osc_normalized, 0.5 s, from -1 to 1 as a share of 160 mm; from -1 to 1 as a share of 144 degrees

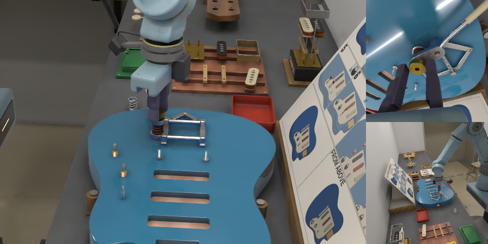R 488 21 98, 0 0 -100, 34 94 0, 28. Base. Camera 525 -871 583, 0 87 -50, 100 2 4

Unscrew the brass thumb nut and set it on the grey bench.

[0.055, -0.072, 0.003, -0.001, 0.002, -0.439, 0.22, 0.000, 0.000, 0.000]
